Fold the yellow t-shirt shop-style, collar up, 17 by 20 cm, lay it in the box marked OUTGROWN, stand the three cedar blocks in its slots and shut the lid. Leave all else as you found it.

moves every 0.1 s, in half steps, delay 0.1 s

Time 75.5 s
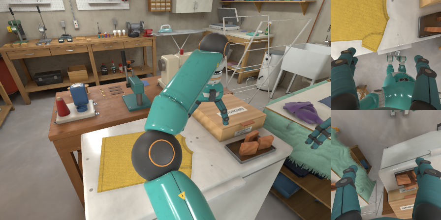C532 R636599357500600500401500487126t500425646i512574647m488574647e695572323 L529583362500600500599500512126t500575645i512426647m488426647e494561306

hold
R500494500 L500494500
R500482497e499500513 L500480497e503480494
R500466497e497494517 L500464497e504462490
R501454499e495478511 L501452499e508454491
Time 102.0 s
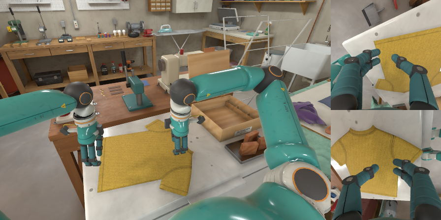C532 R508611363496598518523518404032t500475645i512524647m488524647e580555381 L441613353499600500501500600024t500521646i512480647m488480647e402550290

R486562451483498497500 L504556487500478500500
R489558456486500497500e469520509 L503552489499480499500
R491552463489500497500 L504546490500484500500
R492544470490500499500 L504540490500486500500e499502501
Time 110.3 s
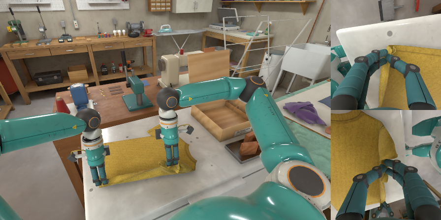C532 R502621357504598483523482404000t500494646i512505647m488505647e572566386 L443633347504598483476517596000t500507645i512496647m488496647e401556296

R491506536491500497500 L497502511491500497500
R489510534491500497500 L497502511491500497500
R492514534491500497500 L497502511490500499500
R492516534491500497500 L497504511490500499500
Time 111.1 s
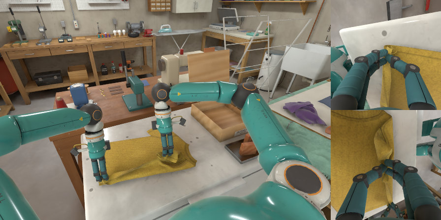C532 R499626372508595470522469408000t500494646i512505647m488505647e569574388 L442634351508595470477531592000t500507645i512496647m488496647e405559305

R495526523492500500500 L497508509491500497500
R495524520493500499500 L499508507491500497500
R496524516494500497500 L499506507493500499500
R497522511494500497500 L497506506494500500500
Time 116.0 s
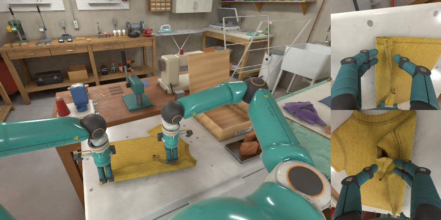C532 R501632375495598521523522405035t500474646i512525647m488525646e575567387 L446632355496599516476483596035t500526645i512475646m488475647e401553293

R503516497514500503500 L508500497511500503500
R500514503511500503500 L507504498511500503500
R497512511509500503500 L506508500511500503500
R496508524507500501500 L504510501511500503500
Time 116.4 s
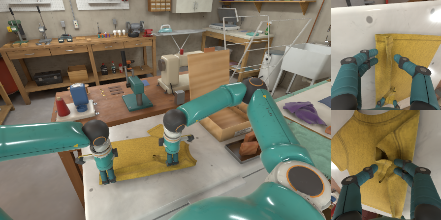C532 R501635376493595530522531408035t500474646i512525647m488525646e574568387 L448633355494597525477474594035t500526645i512475646m488475647e401553292

R492502534507500501500 L503510503509500503500e501498501
R491500538 L495506511509500503500e501498501
R489500537 L486502523509500503500e499504501
R489500537 L479502527e496508501
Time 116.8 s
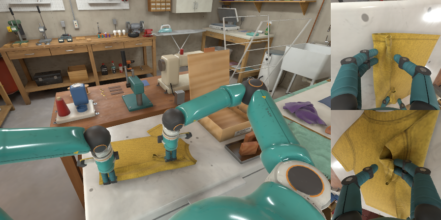C532 R500635383492594534522535409035t500474646i512525647m488525646e574569387 L448634357492594532477467592035t500526645i512475646m488475647e401553292

R491500536 L476502524e497506500
R491500536 L476502522e496506499
R489500534 L475502520e496506499
R489500534 L475500523e497504500
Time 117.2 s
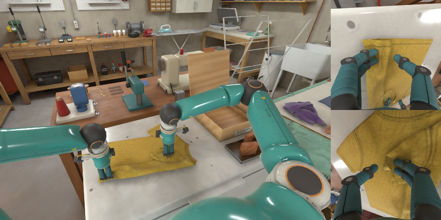C532 R497635390492594534522535409035t500474646i512525647m488525646e574570387 L443635362492594533477466591035t500526645i512475646m488475647e400555292

R491502536 L476502522e497504500
R492500534 L478502520e499504501
R491500530 L479500519
R493500524 L485500516
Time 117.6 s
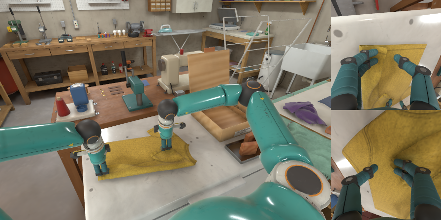C532 R495635398492594533522534409035t500474646i512525647m488525646e574571388 L438635367492594533477466591035t500526645i512475646m488475647e399555292

R495500520 L488502513
R496500513 L492500509
R497500506500500500500 L496500504
R500500503 L499500501
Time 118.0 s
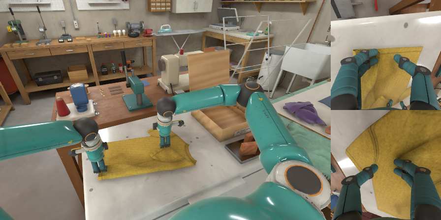C532 R494635401492594533522534409035t500474646i512525647m488525646e573572388 L435635369492594533477466591035t500526645i512475646m488475647e399556293

hold
hold
R500496503t500502500i500499500 L500498503t500496500i500504500m500505500
R497494506497500500500t500507498i500495499m500496499 L500494506499500499500
R496490510493500499500t500504500i500497500m500497500 L499490513496500499500t500496500i500504500
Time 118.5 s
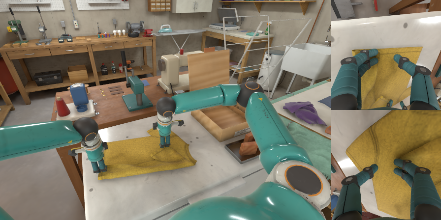C532 R494635402492594533522534409035t500474646i512525647m488525646e573572388 L435635370492594533477466591033t500526645i512475646m488476647e399556293

R495486514491500497500t500505498i500496499m500496499 L500486520491500497500t500499500i500501500
R493480524491500497500t500511496i500491497m500491498e491490497 L500482525489500497500t500493498i500505498m500506498
R492480528489500497500t500501500i500499500m500500501e486490497 L499480533486500497500t500499500i500501500m500502500
R491484533486500497500t500504500i500497500m500497500 L498486537486500497500t500495499i500504499m500504499
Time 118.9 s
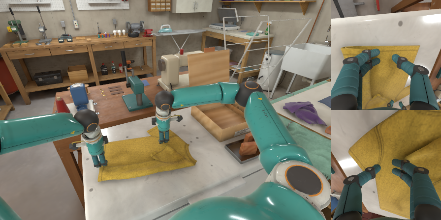C532 R493632405493596528523529407021t500482643i512519645m488520645e572571388 L435632373493596527477472593024t500521645i512479646m488481646e401556296

R489490534486500497500t500494503i500504502m500503502 L496494538486500497500t500501501i500499501m500499501
R489498537487500496500t500495502 L494498541487500496500t500502501m500498501
R489500537487500496500m500502501 L494500544487500496500
R488502538486500497500 L492502545487500496500
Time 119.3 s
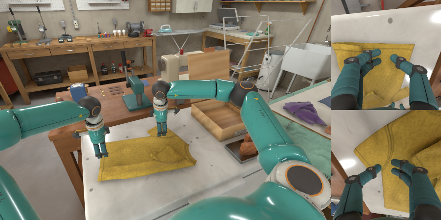C532 R491630412496598518523518404023t500480645i512520646m488520647e567571388 L435630381496599517476483596021t500519645i512481646m488482646e406557305

R488502541486500497500 L492504545487500499500m500499500
R488506541487500496500 L491506544489500497500
R488508538489500497500 L489508543489500497500
R491508533491500497500 L489508537490500499500
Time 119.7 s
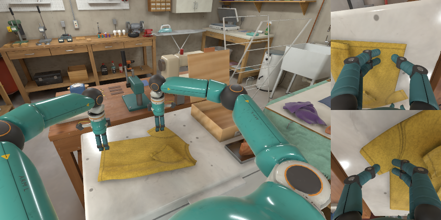C532 R488630421498600507524507403026t500478646i512521647m488521647e558575388 L433630391498600507476493597023t500521645i512480646m488480647e413562316

R493506527491500497500 L493508530493500499500
R495504517 L495504520496500499500
R496504510497500500500 L496504513
hold
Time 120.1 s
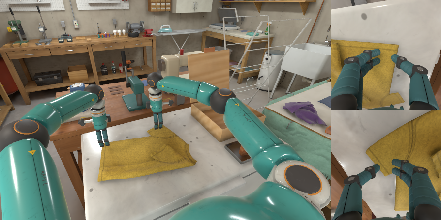C532 R487632426500600500524500403026t500478646i512521647m488521647e550578386 L431632397500600500476500597023t500521645i512480646m488480647e420567324

hold
L500500500500500500500
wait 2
R501502501 L500502500
R501506501 L501506501
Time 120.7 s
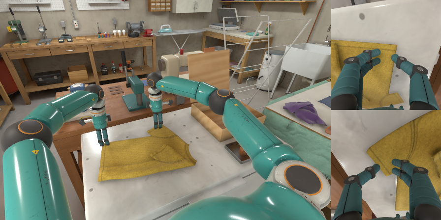C532 R486632427500600500524500403026t500478646i512521647m488521647e549578386 L431632398500600500476500597023t500521645i512480646m488480647e420568325

R501512501 L501510501
R503516503 L501514501
R504518504 L500518500
R504520504 L500518500
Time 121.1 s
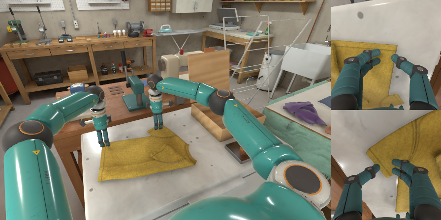C532 R487634427500600500524500403026t500478646i512521647m488521647e549579386 L431634398500600500476500597023t500521645i512480646m488480647e420569325

R503520503 L500516503
R503518503 L501516501
R504512501 L501512501
R503508500 L500508500
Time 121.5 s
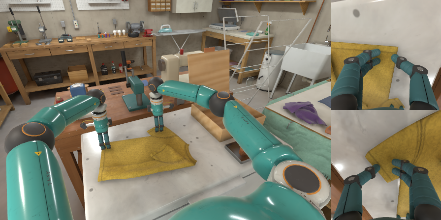C532 R487639428499600500524500403026t500478646i512521647m488521647e550581387 L432638399500600500476500597023t500521645i512480646m488480647e420570325

hold
hold
hold
Rt500505500i500495500m500495500 Lt500496500i500504500m500504500
hold
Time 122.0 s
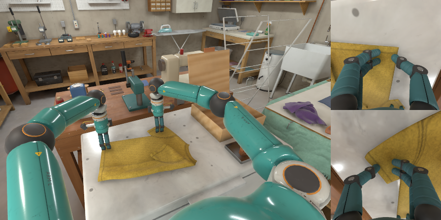C532 R488639428499600500524500403026t500478646i512521647m488521647e551581387 L432638399500600500476500597023t500521645i512480646m488481646e420571326

Rt500505500i500495500m500495500 Lt500496500
Rt500505500i500495500m500495500 Lt500496501i500503501m500504501
Rt500505500i500495500m500495500 Lt500496501i500503501
Rt500505500i500495500m500495500 Lt500495500i500504500m500504500
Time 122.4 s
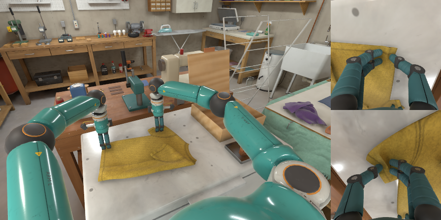C532 R488639428499600500524500403013t500485646i512515647m488515647e551581387 L432638399500600500476500597013t500516646i512485646m488486646e420571326

Rt500505500i500495500m500494500 Lt500494500i500505500m500505500
Rt500505500i500495500m500495500 Lt500494499i500505500m500505500
Rt500505500i500495500m500494500 Lt500495500m500504500
Rt500505500i500495500m500494500 Lt500495500i500504500m500505500
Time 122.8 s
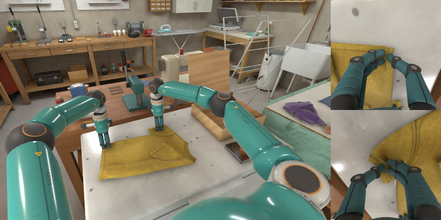C532 R488639428499600500524500403001t500491646i512509647m488509647e551581387 L432638399500600500476500597001t500509645i512490646m488491646e420571326

Rt500505500i500495500m500494500 Lt500495500i500504500
Rt500506500i500494500m500494500 Lt500494500i500505500m500505500
Rt500501499i500493499m500494499 Lt500499499i500505500m500506500
Rt500508497i500494498m500493497 Li500506500
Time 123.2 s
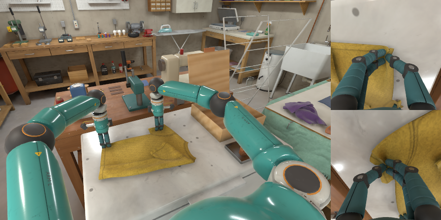C532 R488639428499600500524500403000t500493647i512507648m488506649e551581387 L432638399500600501476499597000t500507647i512492647m488493648e420571326

Rt500517491i500487493m500486493 Li500507499m500502499
Rt500525486i500482490m500481490 Lt500492497i500504498m500505498
Rt500526485i500480489m500479489 Lt500483493i500509495m500511495
Lt500476487i500515491m500517491
Ri500481490 Lt500475486i500518491m500519490
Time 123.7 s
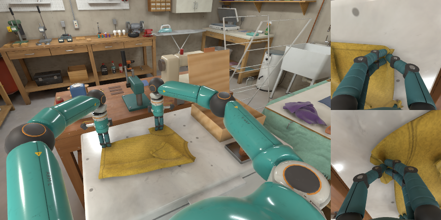C532 R488639428499600500524500403000t500494646i512505647m488504648e551581387 L432638399500600500476500597000t500507646i512495647m488495647e420571325

Li500517491
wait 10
R500504500
R500500500 L499504501
R501494499 L499500501
R500486497 L499496499
R500478494 L499492499
R500476494 L499490499
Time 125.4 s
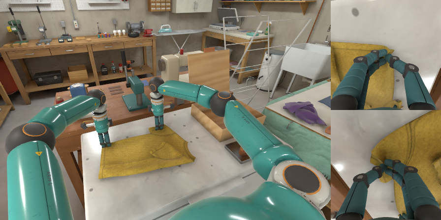C532 R488638428500600500524500403000t500494646i512505647m488504647e551581387 L432638399500600500476500597000t500506646i512495647m488495647e420570326

R501480496 L501492499
R501486499 L500494500e506488500
R500492500 L500496500e504490499
hold
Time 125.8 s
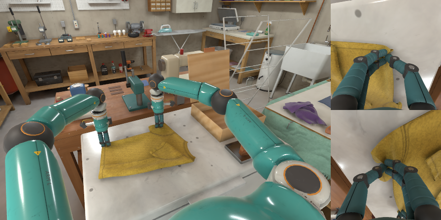C532 R488633427499600500524500403000t500494646i512505647m488504647e552578387 L432636398500600500476500597000t500506646i512495647m488495647e421569325

hold
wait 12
R501498499
R501496496501500499500
R503492494503500500500 L501500499501500501500
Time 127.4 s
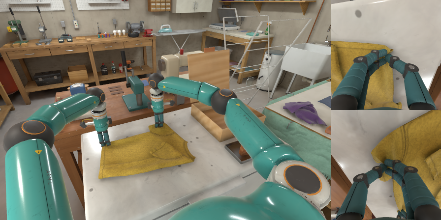C532 R488633427500600500524500403000t500494646i512505647m488504647e551578387 L432636399500600500476500597000t500506646i512495647m488495647e421569325

R501490493504500501500 L500498497504500501500
R501486490504500501500 L500496497504500501500
R501482484504500501500 L500496497504500501500
R504478482507500501500 L501496496507500501500
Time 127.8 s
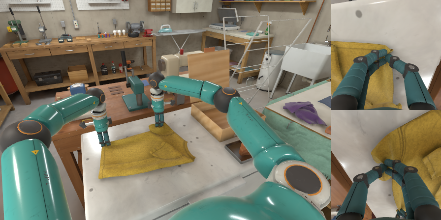C532 R489631425499600503524503403000t500494646i512505647m488504647e554576387 L432636398499600502476498597000t500506646i512495647m488495647e420567324

R504476479509500503500 L500496494509500503500
R507476476509500503500 L500496494509500503500
R507478473509500503500 L501498493509500503500
R507480470507500501500 L503498491510500501500
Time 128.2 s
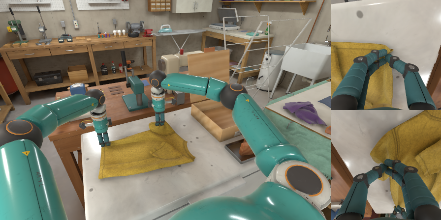C532 R490626421498600509524509403000t500494646i512505647m488504647e560573387 L432635397498600508476492597000t500506646i512495647m488495647e417565321

R506482467507500501500 L501498493510500501500
R506486465509500503500 L501498493509500503500
R509490464509500503500 L501498493509500503500
R509492464509500503500 L501500493510500501500
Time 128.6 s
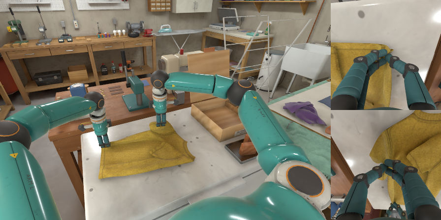C532 R491622414496599515523516404000t500494646i512505647m488504647e566569387 L432634396496599515476484596000t500506646i512495647m488495647e414563317

R508496463509500503500e521482495 L501500493510500501500
R506502462510500501500 L503500491509500503500
R508506463510500501500 L501500493509500503500
R509508464507500501500 L501502493509500503500
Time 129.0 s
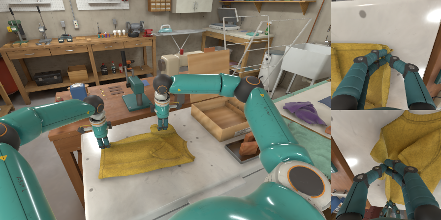C532 R493621406494597523523523406000t500494646i512505647m488504647e571566386 L433634394494597522477477595000t500506646i512495647m488495647e411561313

R509510464507500501500 L501502493509500503500
R506514465509500503500 L501502493510500501500
R508518466509500503500 L503504491510500501500
R506522467509500503500 L501504493509500503500
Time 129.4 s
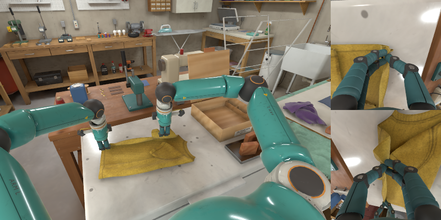C532 R495623398493595529523530407000t500494646i512505647m488504647e573565386 L433635393493595529477470593000t500506646i512495647m488495647e409559310

R507522470510500501500 L501504493509500503500
R507524473510500501500 L501504493509500503500
R504524476507500501500 L501502493509500503500
R504522482506500503500 L501502496507500501500
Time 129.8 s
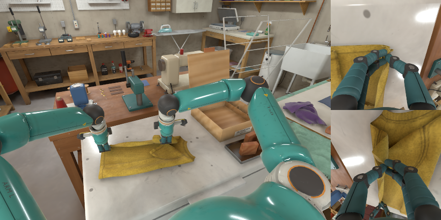C532 R496628392491593536522537410000t500494646i512505647m488504647e574566386 L433635392491593535478463590000t500506646i512495647m488495647e407559307

R503520486506500503500 L501504496506500500500
R501518490504500501500 L501504496504500501500
R501514493503500500500 L500502497504500501500
R501508496503500500500
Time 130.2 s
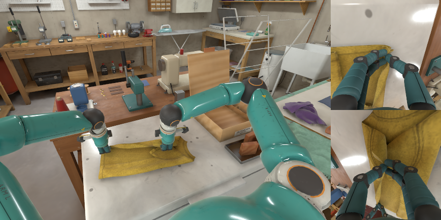C532 R497632389490591540521541411000t500494646i512505647m488504647e573568387 L433636391490591540478459589000t500506646i512495647m488495647e406558305

R501506496
hold
hold
hold
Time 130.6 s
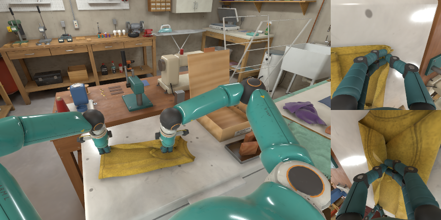C532 R497634388490591541521542412000t500494646i512505647m488504647e573568387 L433636391490591541478458588000t500506646i512495647m488495647e406558305

R500498500499500499500t500521488i500484492m500484491 L501500499t500481489i500514493m500515492
R501498499496500499500t500505495i500498496m500499496 L500500497496500499500t500496495i500501497m500501497
R503498497491500497500t500487499i500514499m500515499 L501498496490500499500t500514499i500486499m500486499
R504496496487500496500t500481500i500517500m500516500e503492497 L501498496486500497500t500520500i500482500m500483500
R504494496483500497500t500479501i500520501m500521501 L503496494484500496500t500521501i500481501m500480501
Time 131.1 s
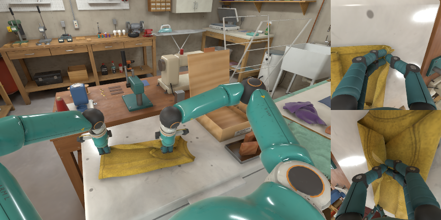C532 R497633387491592538522539411000t500492644i512508646m488507646e573568387 L434636390491592538478461590000t500508644i512492645m488492646e406558306

R503494497482500496500t500489500i500511500m500512500 L501494496483500495500t500510501i500489501m500489501
R503494500480500495500t500496500i500505500m500506500 L501494499480500495500m500495500
R503494503480500495500i500501500 L500498500479500496500i500499500
R501494504479500496500 L500498503480500495500
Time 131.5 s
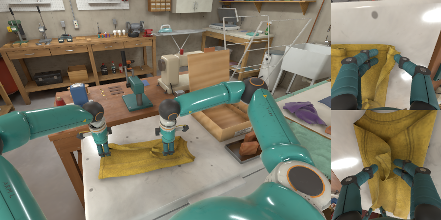C532 R498632386494597525523526406035t500474645i512525646m488525646e574568387 L434635389494597525477474594035t500527645i512475646m488475647e408559309

R501496504479500496500 L500496503480500495500
R502496507482500496500 L500498503482500496500
R502496507486500497500 L500498503484500496500
R500496506491500497500 L500498503490500496500
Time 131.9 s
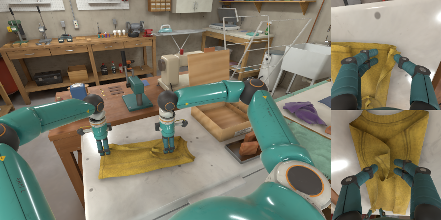C532 R499631387497599510523511403035t500473645i512525646m488525647e575569387 L434634389497599510476489597034t500526646i512475646m488475647e411561314

R500498503494500497500 L499498501496500499500
L500500500497500500500
hold
hold
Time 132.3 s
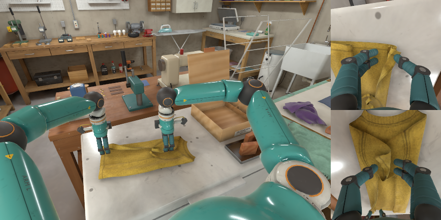C532 R499631388499600505524505403035t500473645i512525646m488525647e574570387 L434634389499600505476495597034t500526646i512475646m488475647e413562316

hold
R500500503
R500500503497500500500 L500498503
R500500506496500499500 L501496504497500500500
R499500507496500499500 L506494506496500499500
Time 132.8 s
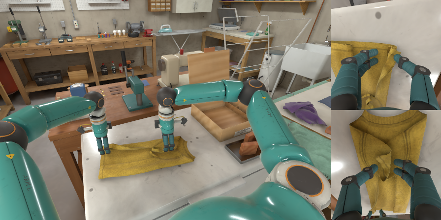C532 R499631388499600505524505403035t500473645i512525646m488525647e574570387 L434634389499600505476495597034t500526646i512475646m488475647e413562316

R497500509493500499500 L507494507493500499500
R499500510491500497500 L507492510493500499500
R499500513491500497500 L510492513491500497500
R499498513490500499500 L512492511491500497500
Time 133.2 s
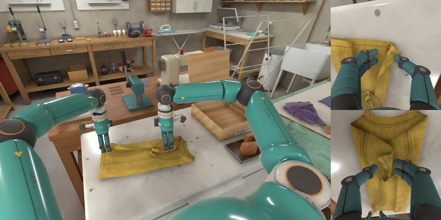C532 R498631390500600500524500403035t500473645i512525646m488525647e573571388 L435633391500600500476500597034t500526646i512475646m488475647e416563319

R500498511489500497500 L513492510490500499500
R499500510489500497500 L514494508490500499500
R499502510489500497500 L516496510490500499500
R499502510489500497500 L516498510490500496500
